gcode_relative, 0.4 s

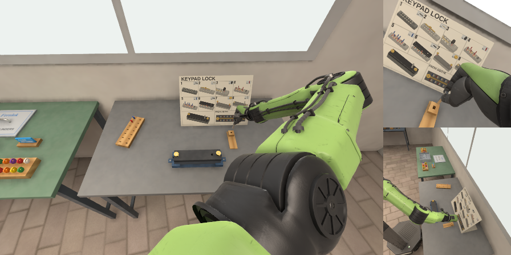R 331 -628 131, 15 7 -99, 67 -74 5, 0, tips 15 37 124, 16 55 126, 6 44 63, -10 42 56. Base. Head -46 52. Camera 103 -55 793, 43 -45 -78, -72 -70 0

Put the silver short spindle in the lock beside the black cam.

G91 G1 X29.8 Y14.2 Z15.8 A-2.6 B0.8 C11.0 S0.5
